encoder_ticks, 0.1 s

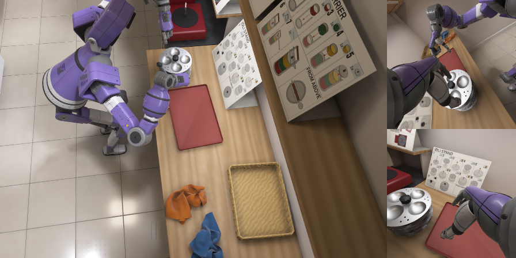R joints 88 63 -20 127 82 -88 57, 471 -195 193, -2 40 -91, 100 5 0, 52, tips 14 1 125, 15 92 126, 6 44 74, -10 40 66. L joints 143 46 -77 107 123 -75 -20, 439 59 250, 0 0 -100, -6 100 0, 40, tips 15 -9 124, 15 -84 125, 6 -44 74, -10 -40 66. Torso joints 288. Base. Camera 245 -1101 1551, 16 41 -90, 97 -22 7
3048,2770,1815,3496,2978,1052,2692,52,14,1,125,15,92,126,6,44,74,-10,40,66,3678,2569,1168,3262,3448,1191,1820,40,15,-9,124,15,-84,125,6,-44,74,-10,-40,66,288,0,0,2048

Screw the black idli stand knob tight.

done
